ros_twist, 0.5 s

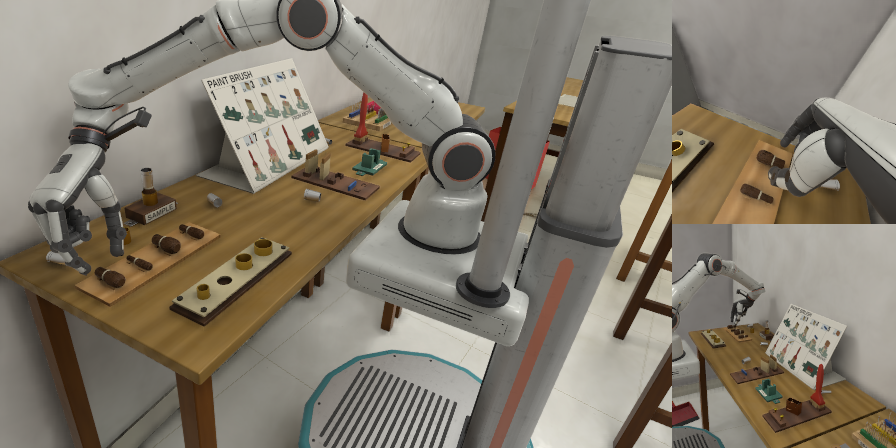R 557 417 59, -34 0 -94, 2 100 0, 25, tips 21 34 176, 22 100 178, 9 62 105, -14 57 94, -30 56 84. Base. Camera -88 844 535, 36 -79 -49, -89 -45 8

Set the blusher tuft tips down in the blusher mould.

twist: {linear: {x: 0.001, y: 0.001, z: -0.001}, angular: {x: 0.00, y: -0.01, z: -0.01}}
gripper: {position: 0.025}
thumb: {thumb_x: 0.000, thumb_y: 0.000, thumb_z: 0.000}
index: {index_x: 0.000, index_y: 0.000, index_z: 0.000}
middle: {middle_x: 0.000, middle_y: 0.000, middle_z: 0.000}
ring: {ring_x: 0.000, ring_y: 0.000, ring_z: 0.000}
little: {little_x: 0.000, little_y: 0.000, little_z: 0.000}
cmd_vel: {linear: {x: 0.000, y: 0.000}, angular: {z: 0.000}}
